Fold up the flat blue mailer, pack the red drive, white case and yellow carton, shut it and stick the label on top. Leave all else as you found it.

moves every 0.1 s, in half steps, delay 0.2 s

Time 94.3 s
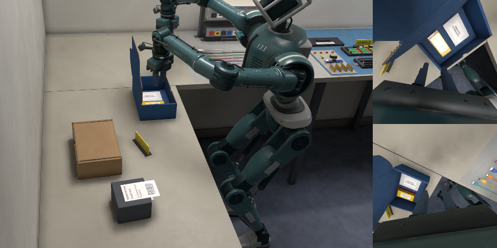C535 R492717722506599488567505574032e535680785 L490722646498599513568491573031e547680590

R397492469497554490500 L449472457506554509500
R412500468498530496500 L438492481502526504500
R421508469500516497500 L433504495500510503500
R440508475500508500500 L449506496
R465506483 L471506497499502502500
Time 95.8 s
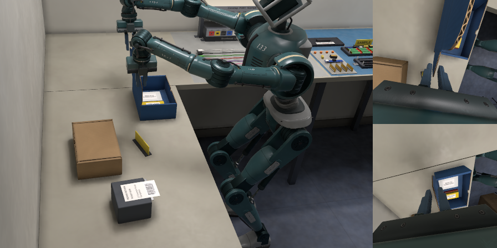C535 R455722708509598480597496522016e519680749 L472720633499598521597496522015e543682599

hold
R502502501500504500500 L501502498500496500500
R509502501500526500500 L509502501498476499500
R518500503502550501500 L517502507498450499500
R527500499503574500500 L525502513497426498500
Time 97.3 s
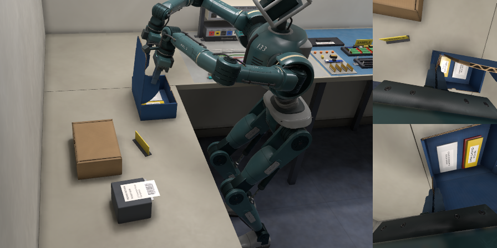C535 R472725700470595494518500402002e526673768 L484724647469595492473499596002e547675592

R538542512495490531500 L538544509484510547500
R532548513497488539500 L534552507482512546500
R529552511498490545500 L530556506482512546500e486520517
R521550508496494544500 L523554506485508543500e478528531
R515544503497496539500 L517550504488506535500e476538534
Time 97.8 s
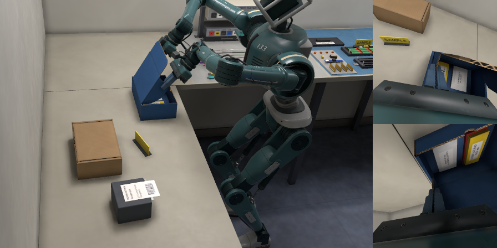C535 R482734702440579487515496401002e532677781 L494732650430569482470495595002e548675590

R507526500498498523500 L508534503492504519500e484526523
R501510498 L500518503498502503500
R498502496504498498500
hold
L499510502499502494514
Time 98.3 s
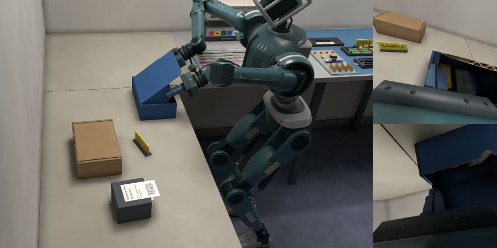C535 R486742703420557482519496402002e533687784 L498740651412544479475497597001e544680596

hold
hold
L497498500500500500500
L500496500
L528484505
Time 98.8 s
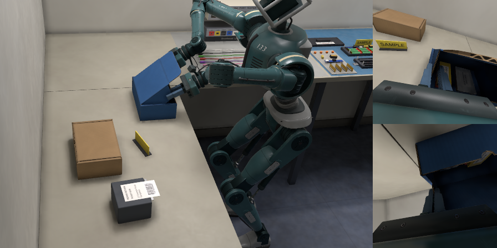C535 R486742703420558482520497402002e533687784 L498741651413545480476497597016e544681596

L556470507
L550472491e508480489
L521484466498504499516e521478463
L503488451491532499500e554464416
L496490446484564499500e597456372
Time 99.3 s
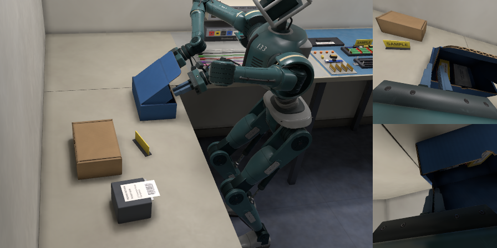C535 R486742703421558482520497402002e533686784 L506736651413545480476497597015e545678595

L496488451481578503500e625466363
L491490460480576508500e634498371
L489488470481576513500e636540385
L491480481481578521500e629564407
L496474492483576527500
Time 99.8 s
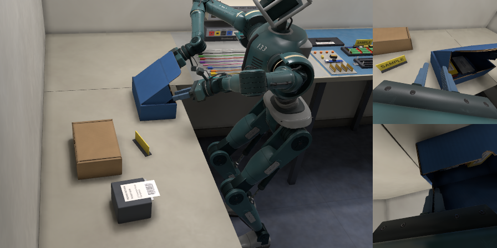C535 R486742703421558482520498402002e533686784 L505733638412543520527512596031e570671565

L501472508488570531500
L506476523490562532500
L509480529493556531500
L506484526497546532500e502582497
L504486525499542533500e492572504
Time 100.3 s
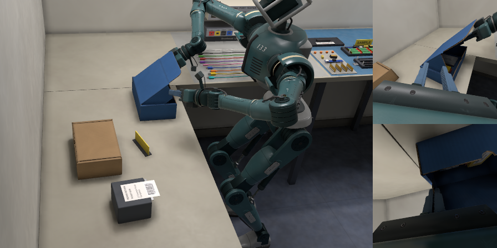C535 R486742703421558482520498402002e533687784 L505726638432529567573538557031e592688550

L504482525500540534500
L504484532505544542500
L501488544510554556500
L496492551509548550500
L495494553506524526500
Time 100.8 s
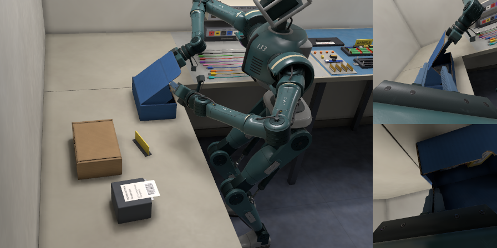C535 R486742703421558482520498402002e533686784 L506722645458512590573563526031e589706551

L496494548
L495498538
L497500522498498499486
hold
L499500502500500500500
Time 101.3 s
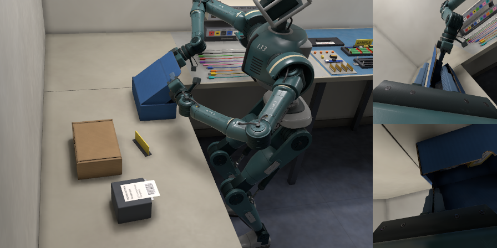C535 R486742703421558482520498402002e533686784 L505721657477500597561578514031e578716559

hold
R499504502501500498514 L500500500500500500482
hold
R497500500
hold
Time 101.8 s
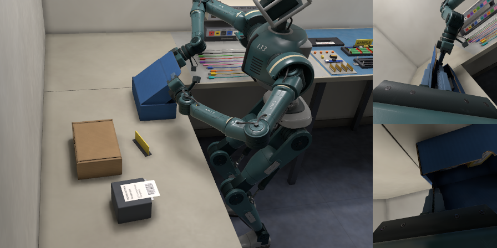C535 R486742703421558482520498402006e533686784 L505721659477500597561578514009e577716560

hold
hold
R517490507
R547474516
R547470538513490495500
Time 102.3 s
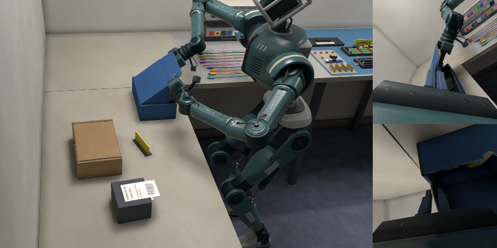C535 R486742703421559482520498402016e533686784 L505721659477500597560578514002e577716560

R515478566540472484500e563466556
R488478577555458477540 L502504501499500509500
R480458564554452475540 L503508502493500527500
R481442548553448473540 L506512502490500546500
R485424529551442472540 L506516502485500563500
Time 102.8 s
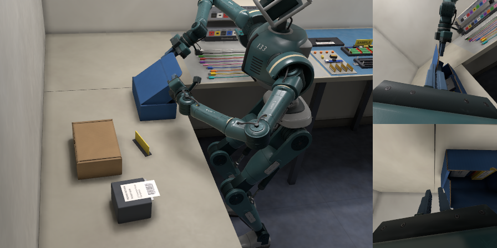C535 R491735717433572485542521412022e545681795 L505721659477500597556582513002e577716560

R489412509551436469534 L504518501482500575500
R496414478547430467500 L502520501479500586500
R503428446542424464500 L497522500478500594500e506536512
R510456419536420462500e438442396 L496522499477500596500
R516484401530416460500e432462381 L491522499477500596500
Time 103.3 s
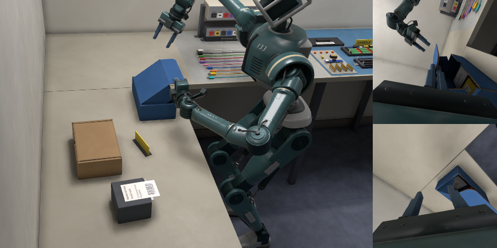C535 R488713719463593492588532465067e546667791 L506726659477500597495600499002e580724561

R517502395520436468500e441480386 L490518498479500586500
R518506393510462482500e456488399 L488516499482500575500
R518506393503484492500e468490409 L491508499488500552500
R517508395e476492412
R515528405500500500500
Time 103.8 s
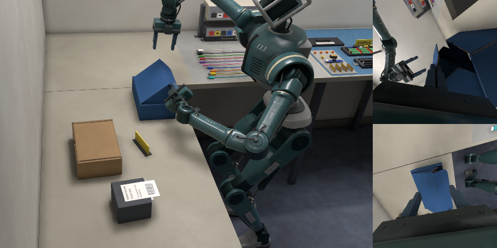C535 R492710692492600499597508522069e531658762 L504731658477500597428567483002e581733566

R512552416 L500500500
R509576435
R503590453
R501580471
R501558484
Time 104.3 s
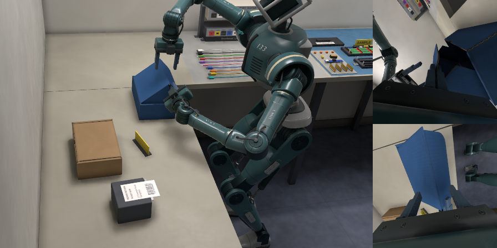C535 R495723670493600500597507523069e525660742 L504731658477500597425564483002e581734566

R501530491
hold
R500502500
hold
R499500502500500500493 L500500500498500503510
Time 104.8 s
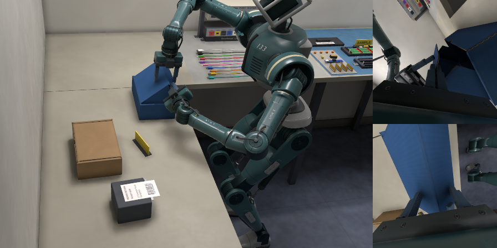C535 R495734666493600499597507523069e522666737 L503731658477500597425564483002e581734566

R498502499499500502500
R497506493498502503500
R497508493 L503500475500498500500
L507500444
L494504425495500487500
R499506502 L469512422485500470500
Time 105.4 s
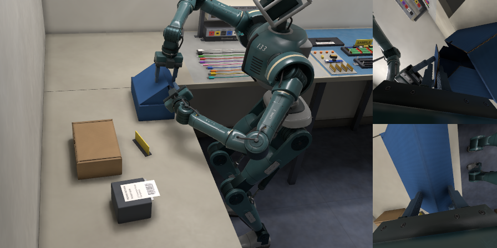C535 R495734666492600498597509522063e522666737 L504732657477500597424563482012e582734566

L438520439479496453500
L417528462473492444500
L406530474471488441500
L403532474469484439500
L405532472469480439500
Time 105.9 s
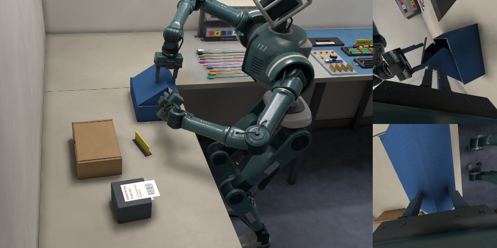C535 R495734665492600498597509522063e522666737 L493735640478521595447579470012e576723563

L405530475469476444500
L414536494471474451500
L430548517474476460500
L453556546483484476500
R497502500502500501493 L480558567492492490500
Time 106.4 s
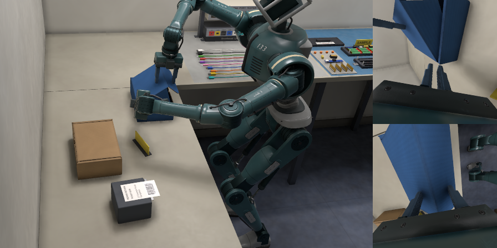C535 R495734665492600498597509522063e522666737 L468744635482556581500582443012e552709580

R497508500498500513500 L508550562
R497516500495500528487e511478512 L530526538
R497518500492500536500e512474511 L529508518
R494514498492500536495e511476508 L521506512
R490510498491502530500
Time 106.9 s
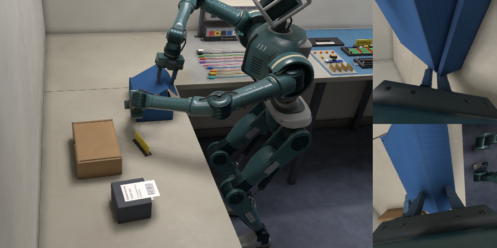C535 R495736666482598497596518522049e523664738 L464755647483564574514576437012e547711590

R491510499494502523500
R496514499494500523500
R502522501494500525504
R506526502494500525500
R510530502496500519510
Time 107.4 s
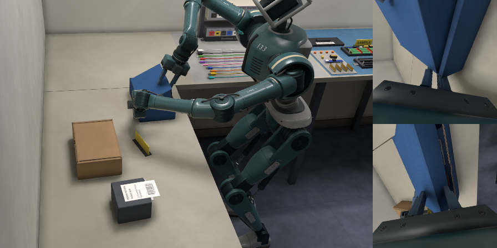C535 R494739666458590491588543520045e525660739 L466756648482564574514577437012e548711588

R514530505502500490500
R518526505511502449512
R524526504514502434500 L503484485
R525526503511500442507 L502458462
R522526503509498455500 L506434439
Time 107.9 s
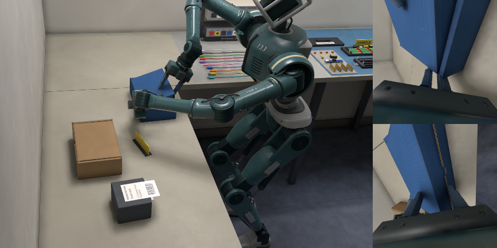C535 R498746667462592493590539520067e523662738 L467756648483564575514577437012e548711588

R513524502507498466500 L515422430
R507518500505500479500 L522424430
R503510500 L524436441
R503512500 L516462463
L506486485
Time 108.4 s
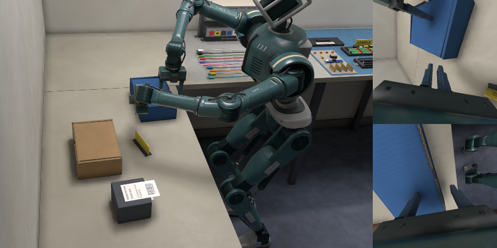C535 R502751667498600500598502522074e520672736 L470739633483564575514577437012e553703578

hold
hold
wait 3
L498504499
hold
hold
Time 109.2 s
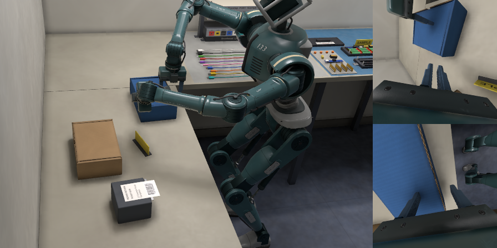C535 R502751667497600500598503521074e520672736 L472734628483564575514577437012e555701575

hold
R503498500 L511502464497490500518
R502482501 L524506424496476502500e563490434
R500460503 L536508393492452504500
R497448505 L541508389491438506500
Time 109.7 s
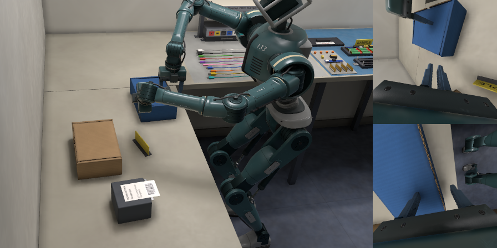C535 R502750667498600500598502521074e520672736 L473735626481565574515576437014e557701572

R498466506 L529504430497456505500e585506445
Re503490500 Le530530485
Le499540504
Le497542508
Le497540508
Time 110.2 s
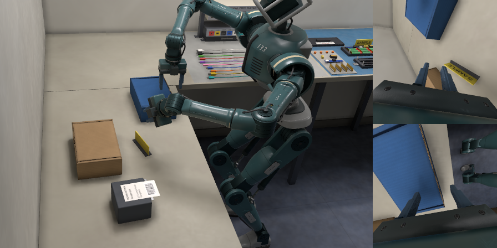C535 R502742668499600500598501521074e521668738 L480736605454566559534575443030e578701556

Le498544510
Le495546514
Le494544515
Le493542517
Le493544520
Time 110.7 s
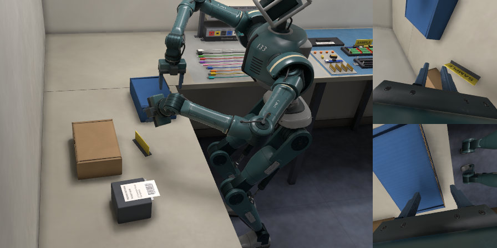C535 R501742668499600500598501522074e521668738 L480736605455567559534574443030e577713558

Le490546525
L499500502499500502500e488546528
Le488546531
Le485544536
Le482542539
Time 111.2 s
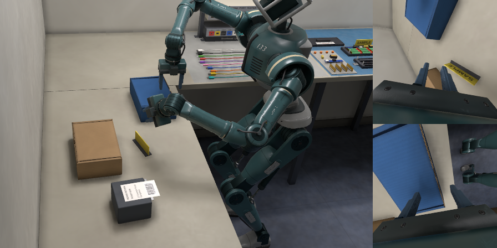C535 R501742668499600500598501522074e521668738 L480736605454567559534574443030e575725564

L499500502e481540541
R494494505498492499460 L508502479499486502500e508540523
R483478520498476499460 L525506430500454507500e565544487
R474472533497456500460 L539508388500430514500e611546463
R469478537496440499461 L544508377503424519500e622542468
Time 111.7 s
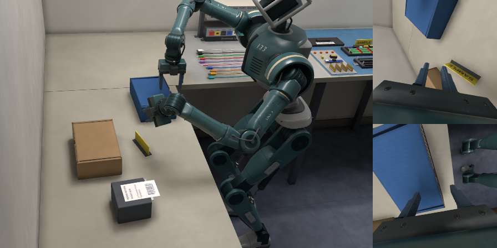C535 R501742669500600500597500524071e521668738 L480737604452566557536574444030e573736573

R465486544496432499500 L543508379507426525500e618542488
R462490544494428501500 L540510379509428529500e607546511
R465490544493428503500 L540510379511430532500e588554535
R465490544493428503500 L540510379514430536500
R463490545493426503500 L541510375514436536500
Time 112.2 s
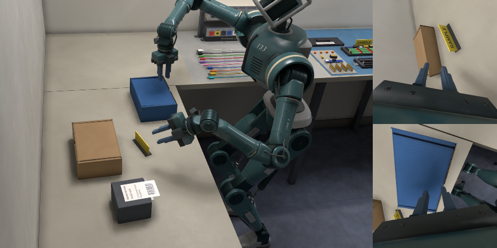C535 R493737679501600496571502570026e521671749 L492739572415551513548585478030e603748568

R465490544493426503500 L541512375511450532500
R465490544494428505500 L533520376507466525500e522516525
R465490544493428507500 L514530378e512486479
R468490539493436507500 L496528404500496503500e499470460
R475494529497450505500 L487520445e491480474
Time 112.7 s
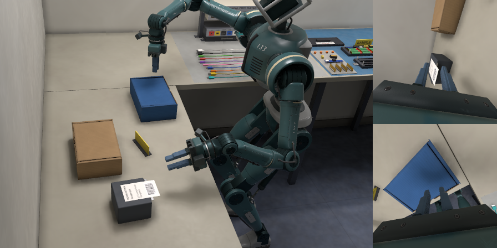C535 R483734691503599490511510599023e522676759 L503741538407525472524597507030e616760581

R485496519498468503500 L487512484e489494492
Le493502500
hold
hold
R500500500
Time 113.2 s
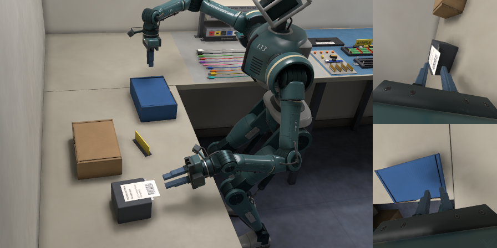C535 R478732698504599487473514595023e523678763 L501746525407524470523597507030e615756575

hold
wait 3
L487506494499500502488
L473512486498500506500
L465514483497500508500
L467514484498500506500
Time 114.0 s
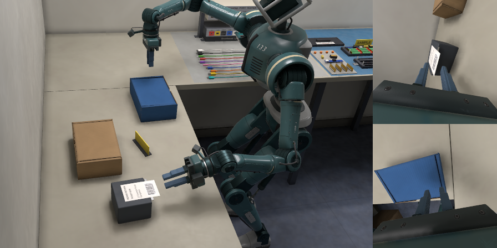C535 R478732698503599487473513595023e523678763 L500746525407523470522597507030e614756575

L474510489499500504500
L481506492499500504478
L489502495
L497500498
hold
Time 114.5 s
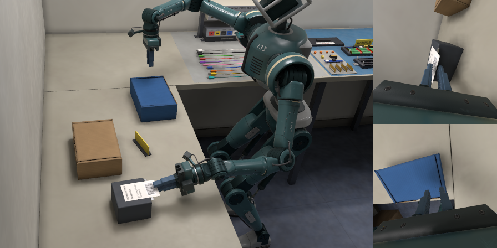C535 R478732698504599487473513595023e523678763 L492749521406518470517598506009e608754574

L500508500
L500502500
L500492500
L497476500
L494460498e491488489
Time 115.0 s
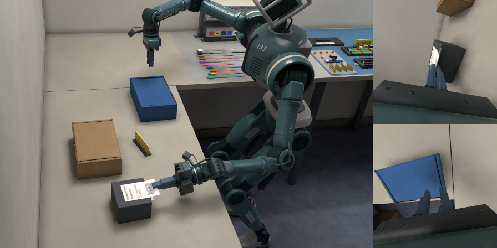C535 R478732698503599487473513595023e523678763 L492748521406517470516599505000e607754574

L488450496
L482442497
L480436508
L481434523
L486450561
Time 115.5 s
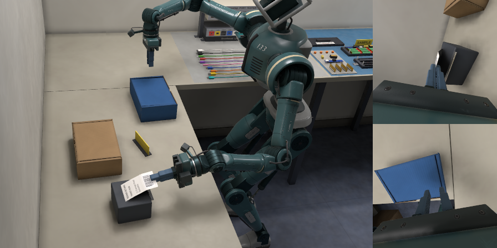C535 R478732698503599487473513595023e523678763 L489738520406517470516598506000e603751572

L494472596498504499500
L500490612497520493500e515516513
L503496614498536489500e530492482
L505502616498546486500e530478467
L505502618496550485500
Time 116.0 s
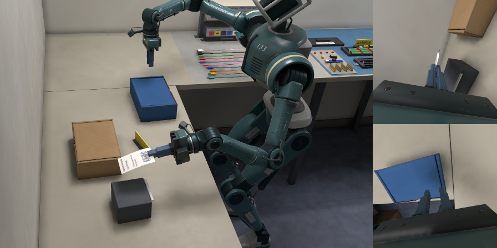C535 R478732698504599487473513595023e523678763 L486727539405519475519598504000e599754576

L505502618498552486500
L505502618496552488500
L505502618498554489500
L505500616499554492500
L505498616499552492500
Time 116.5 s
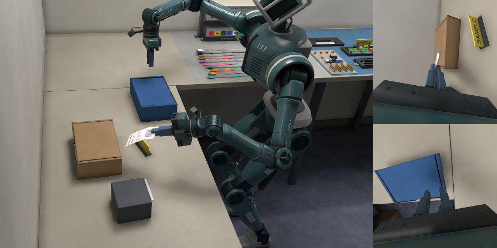C535 R478732698504599487473513595023e523678763 L488727570406531516530595490000e603749569

L505500616499552494500
L504500617501554496500
L505500616501552496500
L505498616502552497500
L506500617504552498500e431502540
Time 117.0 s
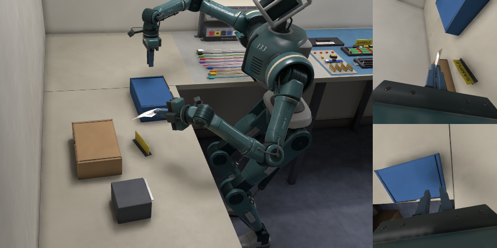C535 R478732698504599487473513595023e523678763 L489727601427537557527593474000e593745569

L505500616504552501500
L505500616504550501500
L500502615504540501500
L494508613504528501500
L486516615503514500500
